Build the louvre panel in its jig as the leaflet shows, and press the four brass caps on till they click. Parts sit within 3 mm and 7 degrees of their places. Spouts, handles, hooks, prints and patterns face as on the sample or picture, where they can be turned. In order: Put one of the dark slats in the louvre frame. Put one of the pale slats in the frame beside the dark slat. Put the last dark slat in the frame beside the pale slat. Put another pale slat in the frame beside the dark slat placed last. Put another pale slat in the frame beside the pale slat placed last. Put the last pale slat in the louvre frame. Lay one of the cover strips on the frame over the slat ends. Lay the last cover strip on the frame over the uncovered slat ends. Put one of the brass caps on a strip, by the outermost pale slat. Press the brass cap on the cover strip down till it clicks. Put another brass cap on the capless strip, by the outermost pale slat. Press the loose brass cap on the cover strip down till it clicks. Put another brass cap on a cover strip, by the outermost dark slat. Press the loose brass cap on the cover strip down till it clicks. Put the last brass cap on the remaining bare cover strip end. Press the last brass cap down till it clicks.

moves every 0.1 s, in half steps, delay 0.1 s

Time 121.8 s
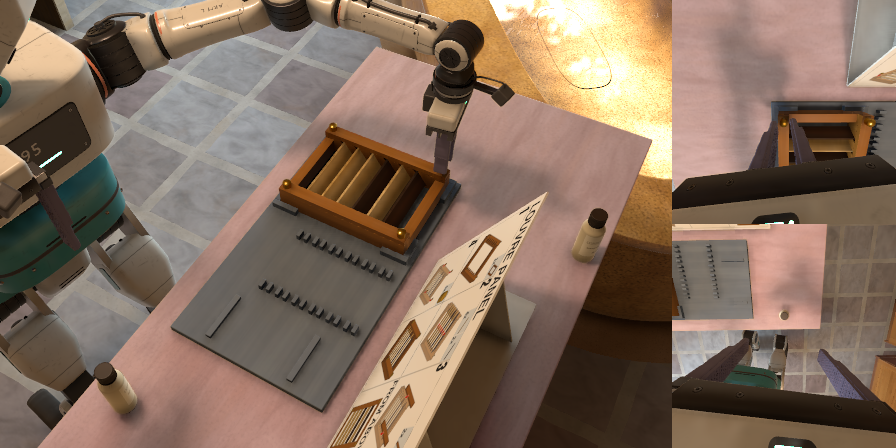C551 R399672368500600500436500424128e329620346 L543732465500600500462500408012e477666501

hold
hold
L500502500
L500504500
L500508500
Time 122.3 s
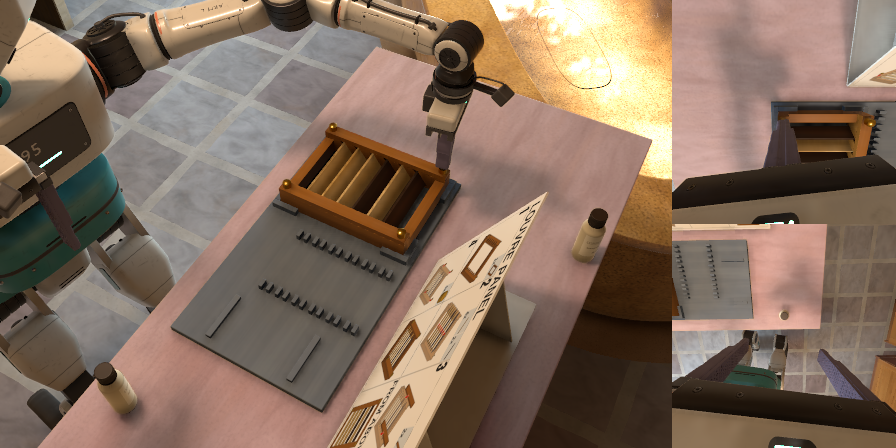C551 R399672368500600500436500424128e329620346 L543733465500600500462500408000e477666501

L500510500e500496498
hold
hold
L500504500
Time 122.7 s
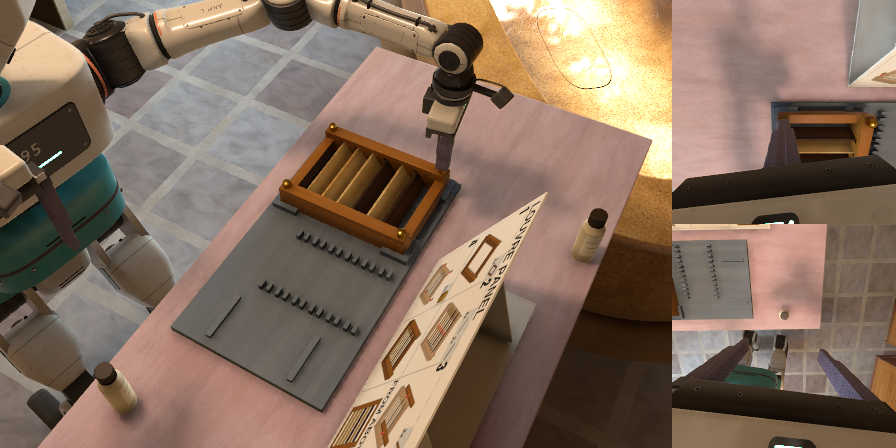C551 R399672368500600500436500424128e329620346 L543734465500600500462500408000e477665501

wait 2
L500512500
L500522500
L500534502
L500544502
L500554502
